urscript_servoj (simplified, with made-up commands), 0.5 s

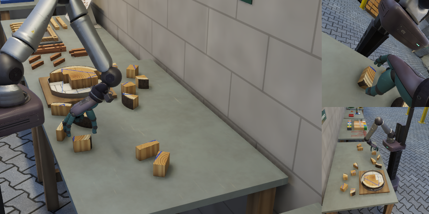R joints -14 50 -37 117 -151 -67 -24, 281 -77 75, -5 2 -100, -93 37 5, 79, tips 15 -1 124, 24 94 125, 6 94 125, -10 41 66, -21 39 59. Torso joints 770. Base. Camera -403 -1414 892, 56 71 -44, 79 -62 1
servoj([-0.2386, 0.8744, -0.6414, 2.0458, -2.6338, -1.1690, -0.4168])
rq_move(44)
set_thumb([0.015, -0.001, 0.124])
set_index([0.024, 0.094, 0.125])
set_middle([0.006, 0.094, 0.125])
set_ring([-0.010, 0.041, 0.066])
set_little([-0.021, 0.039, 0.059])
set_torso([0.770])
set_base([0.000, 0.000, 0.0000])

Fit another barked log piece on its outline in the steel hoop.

servoj([-0.2152, 0.9387, -0.6066, 2.0298, -2.5956, -1.1238, -0.4352])
rq_move(118)
set_thumb([0.015, 0.009, 0.124])
set_index([0.024, 0.081, 0.125])
set_middle([0.006, 0.084, 0.125])
set_base([0.000, 0.000, -0.0001])
